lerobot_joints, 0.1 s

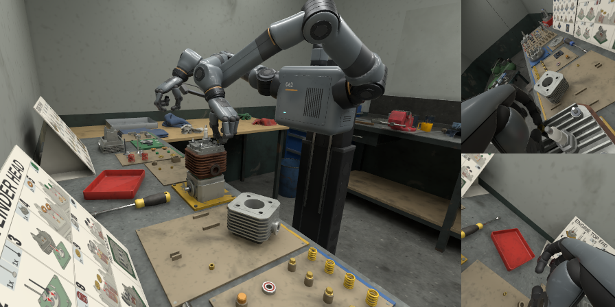R joints 61 109 -58 133 75 -57 58, 528 -328 236, 0 0 -100, 100 -10 0, 9, tips 17 28 107, 26 64 109, 6 43 74, -13 40 67. L joints 125 21 -110 91 121 -94 166, 511 -10 181, 0 -1 -100, 0 -100 1, 0, tips 15 -35 107, 25 -54 109, 6 -45 64, -13 -41 57. Torso joints 669. Base. Camera 977 583 379, -62 -73 -29, -77 64 4
{"right_j1.pos": 61.2, "right_j2.pos": 108.8, "right_j3.pos": -57.9, "right_j4.pos": 132.9, "right_j5.pos": 74.8, "right_j6.pos": -57.4, "right_j7.pos": 57.9, "right_grip.pos": 9, "right_thumb_x.pos": 17.4, "right_thumb_y.pos": 28.3, "right_thumb_z.pos": 107.3, "right_index_x.pos": 25.6, "right_index_y.pos": 64.5, "right_index_z.pos": 108.7, "right_middle_x.pos": 5.6, "right_middle_y.pos": 43.3, "right_middle_z.pos": 74.4, "right_ring_x.pos": -13.1, "right_ring_y.pos": 40.2, "right_ring_z.pos": 66.6, "left_j1.pos": 124.9, "left_j2.pos": 21.4, "left_j3.pos": -109.8, "left_j4.pos": 91.1, "left_j5.pos": 121.0, "left_j6.pos": -94.4, "left_j7.pos": 166.3, "left_grip.pos": 0, "left_thumb_x.pos": 14.9, "left_thumb_y.pos": -35.3, "left_thumb_z.pos": 107.4, "left_index_x.pos": 24.6, "left_index_y.pos": -54.2, "left_index_z.pos": 108.6, "left_middle_x.pos": 5.6, "left_middle_y.pos": -44.7, "left_middle_z.pos": 63.9, "left_ring_x.pos": -13.4, "left_ring_y.pos": -41.2, "left_ring_z.pos": 57.4, "t1.pos": 669.4, "forward.pos": 0.0, "left.pos": 0.0, "turn_left.pos": 0.0}

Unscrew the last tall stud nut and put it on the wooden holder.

{"right_j1.pos": 61.2, "right_j2.pos": 108.6, "right_j3.pos": -58.0, "right_j4.pos": 132.6, "right_j5.pos": 74.9, "right_j6.pos": -57.4, "right_j7.pos": 57.7, "right_grip.pos": 9, "right_thumb_x.pos": 17.5, "right_thumb_y.pos": 27.4, "right_thumb_z.pos": 107.3, "right_index_x.pos": 25.7, "right_index_y.pos": 64.4, "right_index_z.pos": 108.8, "right_middle_x.pos": 5.6, "right_middle_y.pos": 43.5, "right_middle_z.pos": 74.1, "right_ring_x.pos": -13.2, "right_ring_y.pos": 40.2, "right_ring_z.pos": 66.1, "left_j1.pos": 124.3, "left_j2.pos": 20.4, "left_j3.pos": -109.7, "left_j4.pos": 89.0, "left_j5.pos": 121.7, "left_j6.pos": -95.4, "left_j7.pos": 166.5, "left_grip.pos": 0, "left_thumb_x.pos": 19.1, "left_thumb_y.pos": -42.4, "left_thumb_z.pos": 104.2, "left_index_x.pos": 23.6, "left_index_y.pos": -48.2, "left_index_z.pos": 105.5, "left_middle_x.pos": 5.6, "left_middle_y.pos": -44.9, "left_middle_z.pos": 63.1, "left_ring_x.pos": -13.3, "left_ring_y.pos": -41.8, "left_ring_z.pos": 57.2, "t1.pos": 669.4, "forward.pos": 0.1, "left.pos": 0.0, "turn_left.pos": 0.0}
